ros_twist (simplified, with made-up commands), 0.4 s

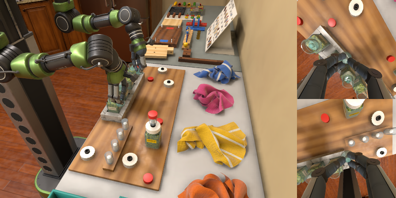R 467 -115 161, 0 -3 -100, -17 -98 3, 2, tips 0 -10 145, 12 10 146, -12 10 146. L 473 127 155, -2 2 -100, 71 -71 -3, 2, tips 0 10 145, 12 -9 146, -12 -10 146. Base. Camera 740 -679 650, -21 75 -63, 97 25 -3

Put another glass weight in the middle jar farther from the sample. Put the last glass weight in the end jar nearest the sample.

right_twist: {linear: {x: -0.103, y: 0.106, z: -0.011}, angular: {x: -0.04, y: 0.00, z: 0.00}}
right_gripper: {position: 0.000}
right_thumb: {thumb_x: 0.000, thumb_y: 0.000, thumb_z: 0.000}
right_index: {index_x: 0.000, index_y: 0.000, index_z: 0.000}
right_middle: {middle_x: 0.000, middle_y: 0.000, middle_z: 0.000}
left_twist: {linear: {x: -0.108, y: -0.002, z: -0.007}, angular: {x: 0.02, y: 0.01, z: 0.00}}
left_gripper: {position: 0.000}
left_thumb: {thumb_x: 0.000, thumb_y: 0.000, thumb_z: 0.000}
left_index: {index_x: 0.000, index_y: 0.000, index_z: 0.000}
left_middle: {middle_x: 0.000, middle_y: 0.000, middle_z: 0.000}
cmd_vel: {linear: {x: 0.000, y: 0.000}, angular: {z: 0.000}}
